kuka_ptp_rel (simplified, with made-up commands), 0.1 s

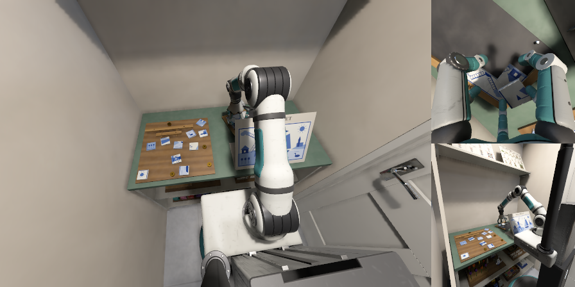R joints 1 44 85 -15 53 -81, 671 -64 71, -1 -21 -98, 2 98 -21, 95, tips 0 -56 147, 53 -17 146, 33 45 147, -33 44 147, -53 -17 146. Torso joints 644. Base. Head -8 56. Camera 14 177 778, 55 -8 -83, -13 -99 0

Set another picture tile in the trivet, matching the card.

PTP_REL {A1 2.17, A2 1.90, A3 -3.40, A4 0.19, A5 0.40, A6 -5.49}
GRIP(80.5)
